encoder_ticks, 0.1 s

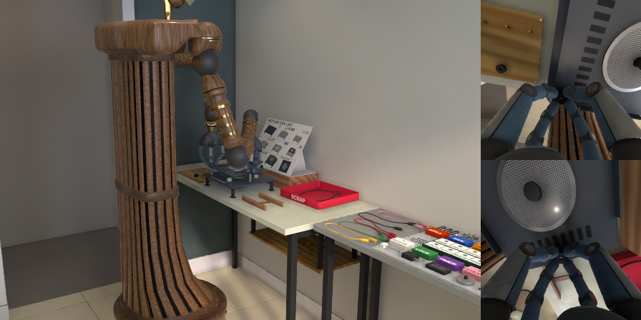R joints 76 22 -111 123 23 -113 114, 445 -115 134, -1 0 -100, 37 -93 -1, 20, tips 0 -20 177, 21 -1 177, 0 20 177, -19 0 177. L joints 26 93 -144 133 49 -52 -100, 371 139 134, 0 1 -100, 77 -64 0, 20, tips 0 20 177, 19 -2 176, -3 -20 176, -20 2 177. Torso joints 551. Base. Camera -1232 -2185 789, 60 77 -22, 79 -61 0
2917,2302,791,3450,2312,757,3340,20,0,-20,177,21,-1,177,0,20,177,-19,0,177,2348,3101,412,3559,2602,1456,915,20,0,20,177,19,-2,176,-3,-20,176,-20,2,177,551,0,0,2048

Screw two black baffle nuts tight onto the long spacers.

2963,2258,773,3451,2263,739,3473,5,0,-3,168,-3,2,162,-1,-3,163,4,-5,163,2295,3139,378,3557,2600,1507,778,5,0,3,167,-4,5,163,2,1,163,4,-2,162,551,0,0,2048
